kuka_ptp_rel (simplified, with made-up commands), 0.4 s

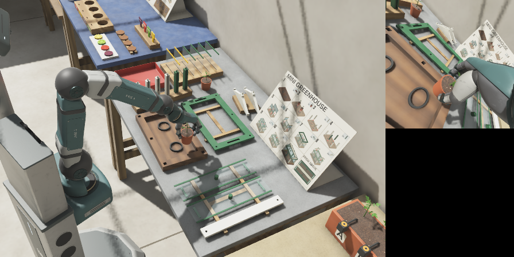R joints 16 1 127 15 0, 504 -112 99, 0 -1 -100, 96 -27 1, 44, tips 15 15 124, 22 74 125, 4 74 125. Torso joints 473. Base. Camera -350 -937 1233, 54 50 -68, 71 -70 5

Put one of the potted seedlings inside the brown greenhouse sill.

PTP_REL {A1 -3.14, A2 -2.61, A3 6.19, A4 -3.59, A5 0.06}
GRIP(29.1)
